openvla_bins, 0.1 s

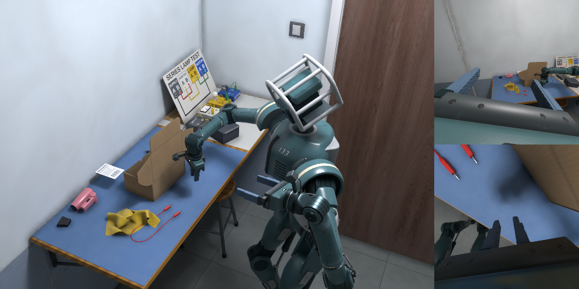R -102 144 2147, -3 75 66, -45 -59 67, 28. L 101 122 1401, -82 -27 50, 56 -26 79, 110. Base. Camera 1460, 0 -82 -58

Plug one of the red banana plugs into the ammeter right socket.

120 138 117 124 125 117 64 128 128 128 128 128 128 255 128 128 128
